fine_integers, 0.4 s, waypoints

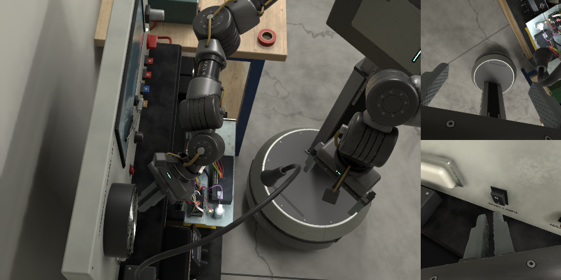R 819 -117 177, 81 -14 -57, -17 -99 0, 9. L 550 166 381, 0 0 -100, 0 -100 0, 110. Camera 1022 233 1271, -36 -30 -88, -74 67 7
81852,-11699,17735,27103,-2333,14140,897,55004,16567,38119,-31411,-2,13,11000

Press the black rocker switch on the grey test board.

77969,-9432,19926,27121,-2337,14110,3336,54878,16659,38137,-31415,-14,0,11000
